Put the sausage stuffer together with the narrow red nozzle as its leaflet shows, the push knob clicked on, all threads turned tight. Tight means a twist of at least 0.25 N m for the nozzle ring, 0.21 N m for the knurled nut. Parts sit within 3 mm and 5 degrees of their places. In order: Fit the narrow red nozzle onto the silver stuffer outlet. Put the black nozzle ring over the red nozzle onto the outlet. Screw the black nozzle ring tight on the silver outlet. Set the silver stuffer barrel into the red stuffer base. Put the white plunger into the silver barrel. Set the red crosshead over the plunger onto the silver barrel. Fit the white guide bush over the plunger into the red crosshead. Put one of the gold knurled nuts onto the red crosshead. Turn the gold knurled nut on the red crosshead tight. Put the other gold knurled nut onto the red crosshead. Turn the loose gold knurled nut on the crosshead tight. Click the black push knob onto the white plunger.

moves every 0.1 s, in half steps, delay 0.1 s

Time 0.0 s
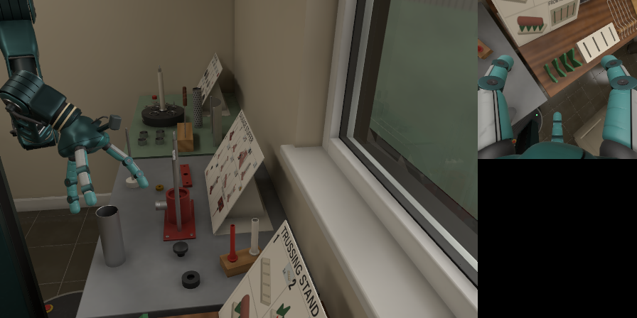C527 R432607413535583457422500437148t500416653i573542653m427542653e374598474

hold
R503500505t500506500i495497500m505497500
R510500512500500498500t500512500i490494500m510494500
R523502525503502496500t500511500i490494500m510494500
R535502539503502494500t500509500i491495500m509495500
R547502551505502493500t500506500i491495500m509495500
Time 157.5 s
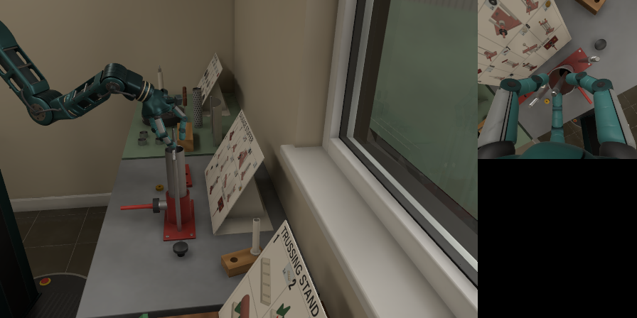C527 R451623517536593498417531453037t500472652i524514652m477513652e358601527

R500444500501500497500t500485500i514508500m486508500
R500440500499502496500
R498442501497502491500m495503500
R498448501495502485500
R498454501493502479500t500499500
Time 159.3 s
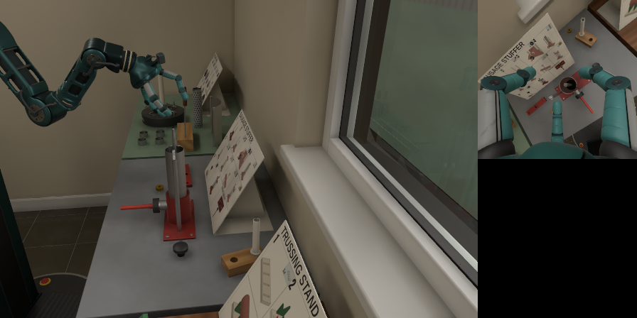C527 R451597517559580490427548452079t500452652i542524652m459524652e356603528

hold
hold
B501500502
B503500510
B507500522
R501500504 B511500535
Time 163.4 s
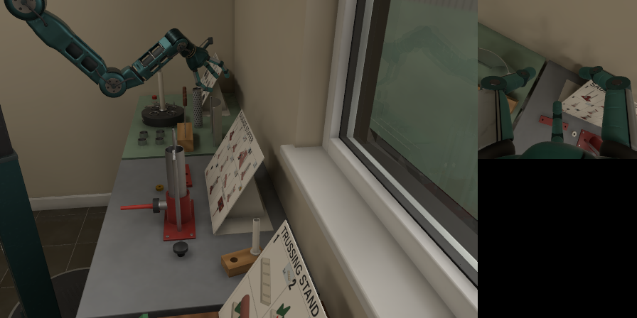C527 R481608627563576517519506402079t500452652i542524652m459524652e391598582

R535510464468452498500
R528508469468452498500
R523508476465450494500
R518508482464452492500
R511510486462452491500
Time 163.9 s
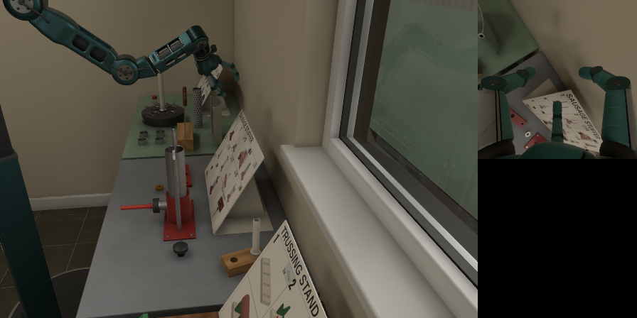C527 R488611619558579520555480419079t500452652i542524652m459524652e404586579

R508510488463452489500
R505512494463452489500
R502516496461450488500
R498518499461450488500
R494520499463450489500
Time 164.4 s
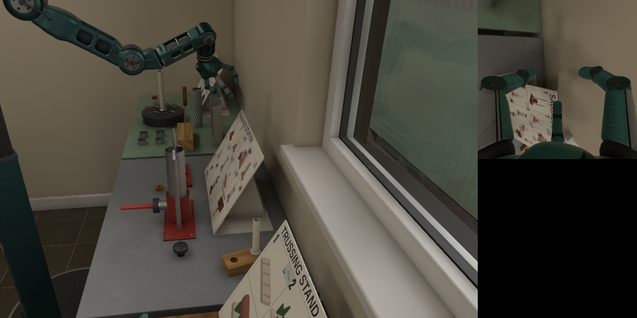C527 R490614616558579520579453460079t500452652i542524652m459524652e410578582

R492524503463450489500
R490526502463450489500
R486530502465452490500
R483532503465452490500
R480536504465450490500
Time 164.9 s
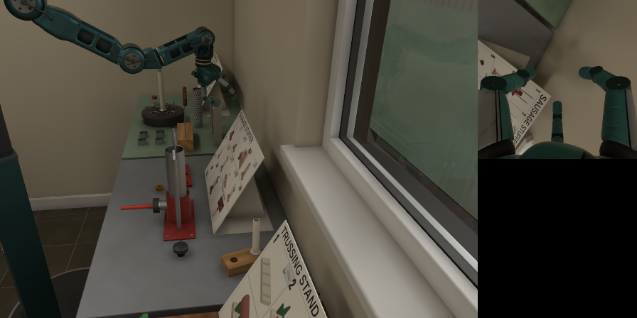C527 R488621616557580520578440519079t500452652i542524652m459524652e408578587

R479538503466450488500
R476542499466452488500
R472546498466452488500
R467552495466450488500
R463554493468452484500
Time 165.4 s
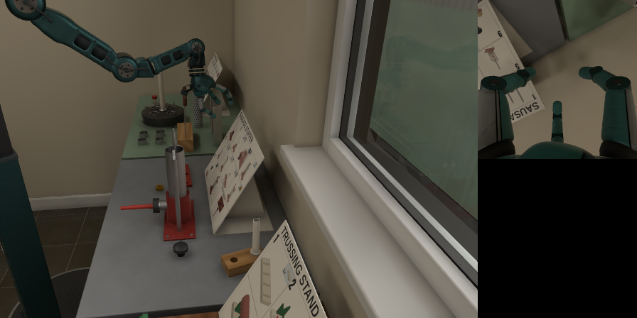C527 R481632616556580520552447567079t500452652i542524652m459524652e400586590

R461558490469452481500
R459560484470454479500
R452562479469454476500
R448564475470454474500
R442568468469452476500
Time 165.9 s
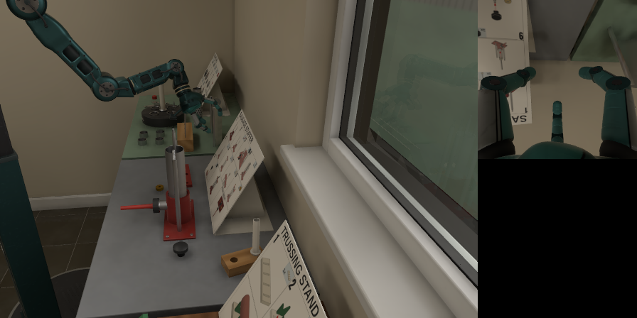C527 R471647613561576523509465593079t500452652i542524652m459524652e382602586

R439570461468454480500
R436570453465454485500
R432570447461456488500
R429566441459458493500
R428562438456462499500
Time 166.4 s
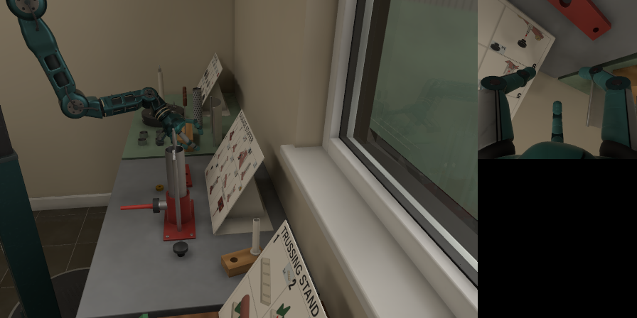C527 R454665601561575525465497594079t500452652i542524652m459524652e357614574

R435552442456466503500
R443542448462472506500
R461530461471482506500
R475518474480490504500
R487510489
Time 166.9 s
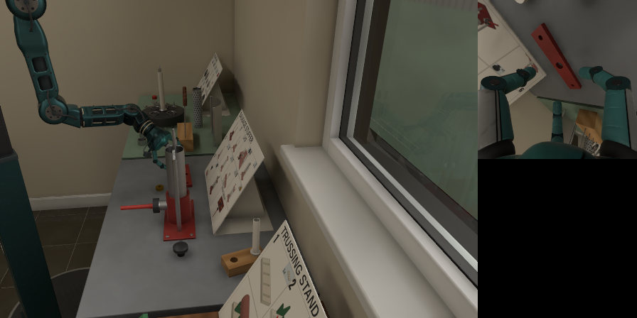C527 R440677588553584513443523579079t500452652i542524652m459524652e343616566

R497502496497498501500
R500500500
hold
hold
R504502502500500504500t500505500i496498500m504498500
R510506503497500512500t500507499i492495499m508495499
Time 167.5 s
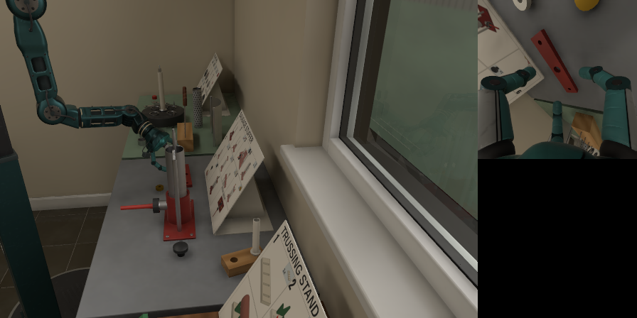C527 R439677587552585512441525577079t500452652i542524652m459524652e341616565

R522512504493502523500t500502500i498499500m502499500
R530516506492502534500t500504500i496497500m504497500
R538518509491500542500t500500501i501501501m499501501
R539522508490498544500
R536522508491500542500i501501500
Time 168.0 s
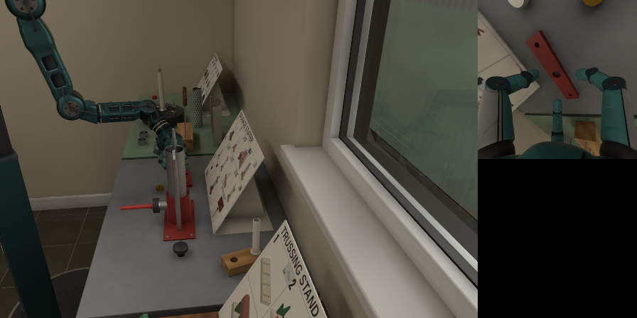C527 R444681588532595507437515576067t500458652i536521652m464521652e356615571

R530522506492500539500
R524522505492500530500
R516526503495500520500
R508528502497500510500
R503526499500500504500
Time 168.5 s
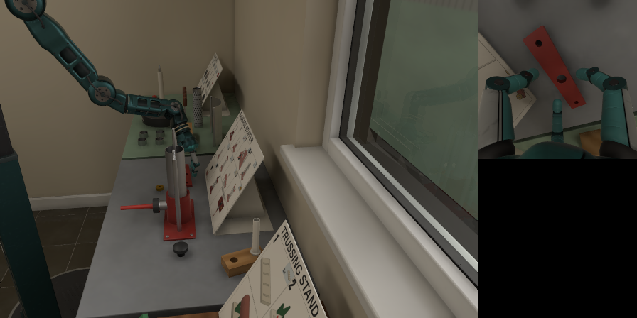C527 R450688589501600500435501576069t500457653i537522652m463521653e381605580

R500518500499500502500
R500510500
hold
R500502500
hold
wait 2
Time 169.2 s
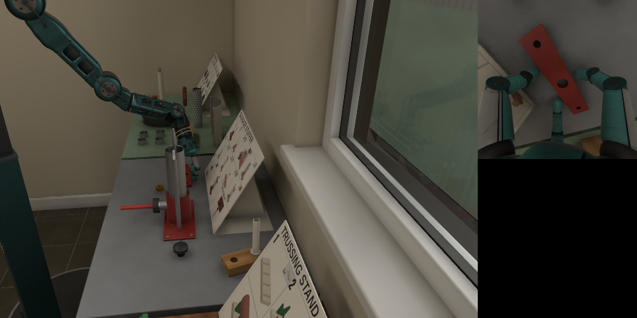C527 R451691589500600500435500576069t500457653i537522652m463521653e386601582

R498502499t500506500i496498500m505497500
R496502498
Rt500506500i496498500
Rt500506500i496497500m505497500
Rt500506500i496497500m505497500
Rt500506500i496497500m505497500
